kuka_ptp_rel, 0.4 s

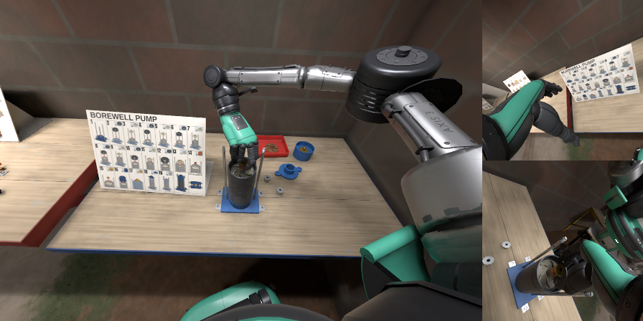R joints 106 32 -106 82 125 -112 -147, 431 -157 969, -7 7 -100, -95 -30 4, 28, tips 15 25 124, 24 69 125, 6 68 125, -10 41 66, -21 39 59. L joints 91 62 -39 120 79 -109 47, 426 247 1210, 0 0 -100, -100 0 0, 96, tips 15 12 123, 21 -106 124, 4 -106 125, -13 -107 122, -28 -104 102. Torso joints 254. Base. Head -20 40. Camera 129 -29 1308, 64 -26 -72, -34 -94 4

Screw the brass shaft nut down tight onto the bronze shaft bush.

R: PTP_REL {A1 0.06, A2 0.52, A3 0.12, A4 0.66, A5 0.07, A6 0.66, A7 1.00}
R: GRIP(19.8)
R: SET_thumb({thumb_x 0.1, thumb_y 3.9, thumb_z 0.0})
R: SET_index({index_x 0.0, index_y -4.3, index_z 0.0})
R: SET_middle({middle_x -0.6, middle_y -5.6, middle_z 0.1})
